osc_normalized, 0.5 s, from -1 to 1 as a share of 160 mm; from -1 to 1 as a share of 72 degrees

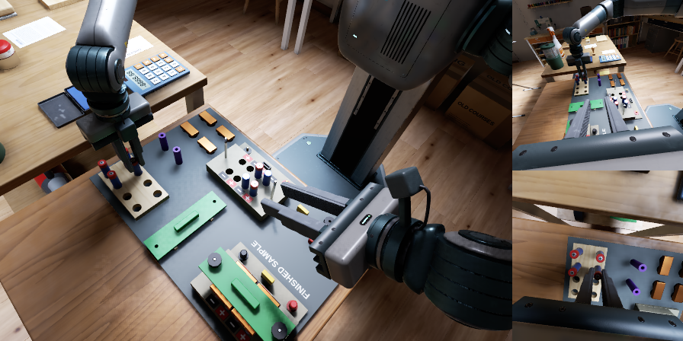R 711 -206 64, 1 0 -100, -100 -3 -1, 17. L 615 140 252, 3 -84 -54, -100 -3 0, 34. Camera 825 264 662, -44 -37 -82, -73 68 8

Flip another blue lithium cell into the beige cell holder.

[-0.019, 0.043, 0.154, 0.149, 0.006, 0.000, 1.00, 0.000, 0.000, 0.000, 0.000, 0.000, 0.000, 0.47]
